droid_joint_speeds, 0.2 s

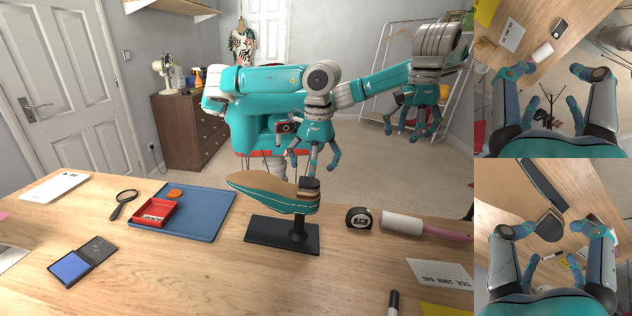R joints 118 19 -85 53 116 -94 -16, 517 18 254, 0 0 -100, 28 96 0, 70, tips 0 -42 123, 41 0 123, 0 42 123, -42 0 123. L joints 114 70 -82 94 -64 100 -57, 463 275 311, 0 1 -100, -28 -96 -1, 70, tips 0 41 123, 42 0 123, 0 -42 123, -42 0 123. Torso joints 330. Base. Camera 1024 -154 543, -89 -3 -46, -1 100 -5

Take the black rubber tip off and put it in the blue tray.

[-0.03, 0.02, 0.00, 0.05, -0.02, 0.03, 0.02, 0.44, 0.000, 0.000, 0.000, 0.000, 0.000, 0.000, 0.000, 0.000, 0.000, 0.000, 0.000, 0.000, 0.00, 0.00, 0.00, 0.00, 0.00, 0.00, 0.00, 0.45, 0.000, 0.000, 0.000, 0.000, 0.000, 0.000, 0.000, 0.000, 0.000, 0.000, 0.000, 0.000, 0.000, 0.000, 0.000, 0.00]
